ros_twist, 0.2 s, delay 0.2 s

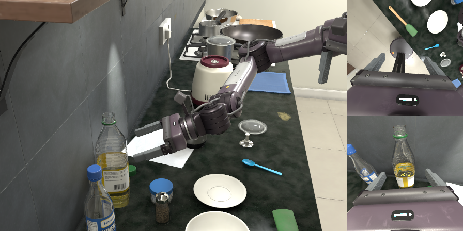R 687 -395 1091, 80 -49 -34, -51 -86 1, 110. L 372 -49 1305, 0 0 -100, 0 -100 0, 110. Camera 1090 353 1635, -50 -73 -48, -83 56 0

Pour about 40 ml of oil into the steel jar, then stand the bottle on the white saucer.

right_twist: {linear: {x: 0.121, y: -0.066, z: -0.057}, angular: {x: 0.00, y: 0.00, z: 0.00}}
right_gripper: {position: 0.110}
left_twist: {linear: {x: 0.000, y: 0.000, z: 0.000}, angular: {x: 0.00, y: 0.00, z: 0.00}}
left_gripper: {position: 0.110}
